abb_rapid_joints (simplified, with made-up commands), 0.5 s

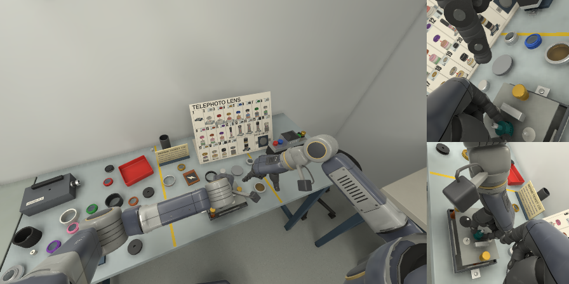R joints 74 55 -81 106 81 -78 -39, 416 -209 172, 0 0 -100, 42 91 0, 70, tips 15 -13 123, 15 102 125, 6 43 74, -10 40 66, -21 39 60. L joints 4 45 -81 86 12 -75 63, 446 -101 66, 0 0 -100, -95 31 0, 6, tips 15 -32 124, 16 -60 125, 7 -45 62, -10 -42 56, -22 -42 51. Torso joints 689. Base. Camera 115 -11 703, 70 -8 -71, -11 -99 0
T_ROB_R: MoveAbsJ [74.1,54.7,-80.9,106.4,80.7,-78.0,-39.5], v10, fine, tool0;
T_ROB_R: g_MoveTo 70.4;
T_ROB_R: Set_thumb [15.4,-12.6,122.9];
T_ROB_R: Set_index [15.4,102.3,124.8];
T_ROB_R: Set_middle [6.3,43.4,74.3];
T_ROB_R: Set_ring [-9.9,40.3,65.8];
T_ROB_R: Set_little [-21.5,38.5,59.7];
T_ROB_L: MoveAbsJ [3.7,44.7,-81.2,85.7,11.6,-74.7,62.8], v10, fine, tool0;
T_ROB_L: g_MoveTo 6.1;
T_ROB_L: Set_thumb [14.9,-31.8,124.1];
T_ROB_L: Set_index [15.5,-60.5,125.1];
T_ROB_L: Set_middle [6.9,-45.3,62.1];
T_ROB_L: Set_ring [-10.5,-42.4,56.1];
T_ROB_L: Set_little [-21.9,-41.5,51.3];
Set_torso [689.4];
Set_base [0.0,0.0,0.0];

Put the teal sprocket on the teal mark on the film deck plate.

T_ROB_R: MoveAbsJ [74.1,54.7,-80.9,106.4,80.7,-77.9,-39.5], v10, fine, tool0;
T_ROB_R: g_MoveTo 70.6;
T_ROB_R: Set_thumb [15.1,-11.9,123.5];
T_ROB_R: Set_index [15.4,105.7,123.5];
T_ROB_R: Set_middle [6.1,42.8,74.5];
T_ROB_R: Set_ring [-9.6,40.0,66.7];
T_ROB_R: Set_little [-21.2,38.6,59.7];
T_ROB_L: MoveAbsJ [3.7,44.7,-81.3,85.7,11.6,-74.7,62.9], v10, fine, tool0;
T_ROB_L: g_MoveTo 9.4;
T_ROB_L: Set_thumb [15.0,-28.9,124.2];
T_ROB_L: Set_index [15.6,-63.3,125.2];
T_ROB_L: Set_middle [6.8,-44.8,62.3];
T_ROB_L: Set_ring [-10.2,-42.3,56.2];
T_ROB_L: Set_little [-21.5,-41.5,51.4];
Set_base [0.0,0.3,0.0];
